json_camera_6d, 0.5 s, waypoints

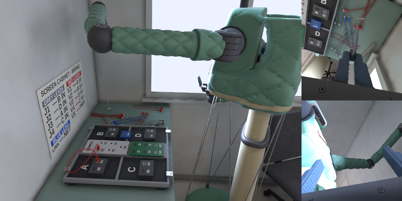R 394 -154 1522, -39 -66 -64, -79 -13 61, 110. L -290 -352 1372, 9 90 42, -9 -41 91, 11. Base. Camera 1664, 1 -91 -41
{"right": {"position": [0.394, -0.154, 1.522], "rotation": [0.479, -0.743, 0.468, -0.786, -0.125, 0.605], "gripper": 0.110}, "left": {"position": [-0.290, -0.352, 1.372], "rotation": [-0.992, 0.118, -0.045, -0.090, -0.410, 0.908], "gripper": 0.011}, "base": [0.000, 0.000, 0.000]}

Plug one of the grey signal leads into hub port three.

{"right": {"position": [0.394, -0.154, 1.522], "rotation": [0.478, -0.743, 0.467, -0.786, -0.125, 0.606], "gripper": 0.110}, "left": {"position": [-0.290, -0.352, 1.372], "rotation": [-0.992, 0.117, -0.046, -0.090, -0.409, 0.908], "gripper": 0.000}, "base": [0.000, 0.000, 0.000]}
